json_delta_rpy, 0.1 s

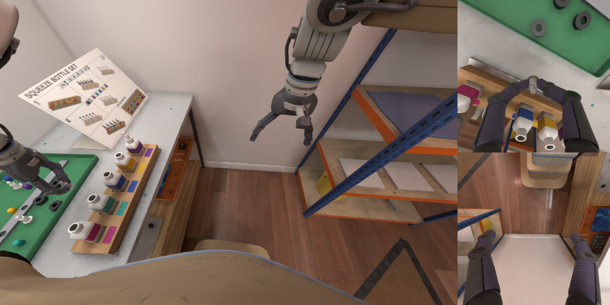R 397 -99 1067, 0 0 -100, 0 100 0, 126, tips 0 -74 146, 0 74 147. L 248 528 950, 0 0 -100, 83 56 0, 9, tips 0 12 145, 0 -14 146. Base. Camera 95 11 1377, 61 7 -79, 11 -99 0

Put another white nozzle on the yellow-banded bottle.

{"right": {"position": {"x": 0.0, "y": -0.3, "z": -0.1}}, "left": {"position": {"x": 16.4, "y": -16.5, "z": 8.6}, "rotation": {"roll": -0.1, "pitch": 0.3, "yaw": -0.2}, "grip": 0.00}}
